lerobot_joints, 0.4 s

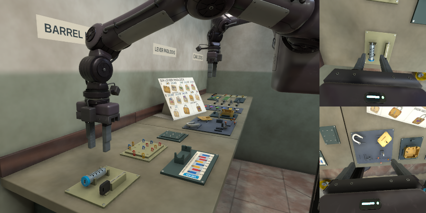R joints -18 132 24 117 -70 35 139, 418 -313 287, 0 0 -100, 0 -100 0, 110. L joints 104 47 -128 63 -69 21 17, 565 437 107, 0 -1 -100, -100 0 0, 42. Torso joints 786. Base. Camera 185 856 325, 42 -89 -19, -90 -43 3
{"right_j1.pos": -17.9, "right_j2.pos": 131.9, "right_j3.pos": 24.4, "right_j4.pos": 117.2, "right_j5.pos": -69.9, "right_j6.pos": 34.7, "right_j7.pos": 139.5, "right_grip.pos": 100, "left_j1.pos": 104.1, "left_j2.pos": 47.2, "left_j3.pos": -128.3, "left_j4.pos": 63.0, "left_j5.pos": -68.7, "left_j6.pos": 21.1, "left_j7.pos": 16.6, "left_grip.pos": 38, "t1.pos": 785.8, "forward.pos": 0.0, "left.pos": 0.0, "turn_left.pos": 0.0}

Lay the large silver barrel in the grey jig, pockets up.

{"right_j1.pos": -17.8, "right_j2.pos": 131.8, "right_j3.pos": 24.2, "right_j4.pos": 117.1, "right_j5.pos": -70.0, "right_j6.pos": 34.7, "right_j7.pos": 139.1, "right_grip.pos": 100, "left_j1.pos": 99.2, "left_j2.pos": 47.0, "left_j3.pos": -125.2, "left_j4.pos": 59.7, "left_j5.pos": -67.6, "left_j6.pos": 19.7, "left_j7.pos": 14.4, "left_grip.pos": 38, "t1.pos": 786.4, "forward.pos": 0.0, "left.pos": 0.0, "turn_left.pos": 0.0}
